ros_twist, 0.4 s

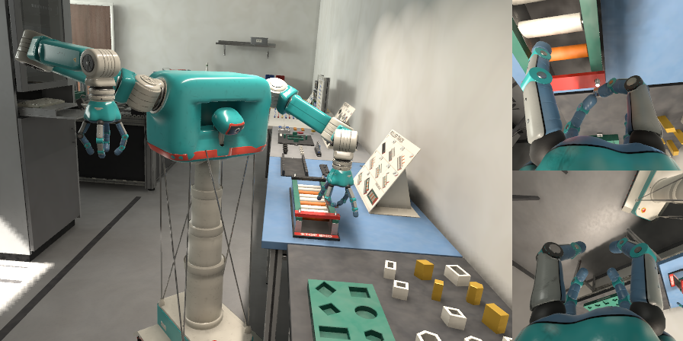R 300 -488 301, 0 0 -100, 45 89 0, 49, tips 0 -31 123, 31 0 123, 0 31 123, -31 0 123. L 524 166 106, -1 0 -100, 4 100 0, 8, tips 0 10 110, 79 0 120, 0 -11 111, -79 0 120. Base. Camera 1328 -810 559, -75 60 -27, 61 79 6

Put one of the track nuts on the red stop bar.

right_twist: {linear: {x: 0.000, y: 0.000, z: 0.000}, angular: {x: 0.00, y: 0.00, z: 0.00}}
right_gripper: {position: 0.049}
right_thumb: {thumb_x: 0.000, thumb_y: 0.000, thumb_z: 0.000}
right_index: {index_x: 0.000, index_y: 0.000, index_z: 0.000}
right_middle: {middle_x: 0.000, middle_y: 0.000, middle_z: 0.000}
right_ring: {ring_x: 0.000, ring_y: 0.000, ring_z: 0.000}
left_twist: {linear: {x: 0.001, y: -0.002, z: -0.021}, angular: {x: 0.00, y: 0.01, z: -0.02}}
left_gripper: {position: 0.000}
left_thumb: {thumb_x: 0.000, thumb_y: 0.000, thumb_z: 0.000}
left_index: {index_x: 0.000, index_y: 0.000, index_z: 0.000}
left_middle: {middle_x: 0.000, middle_y: 0.000, middle_z: 0.000}
left_ring: {ring_x: 0.000, ring_y: 0.000, ring_z: 0.000}
cmd_vel: {linear: {x: 0.000, y: 0.000}, angular: {z: 0.000}}
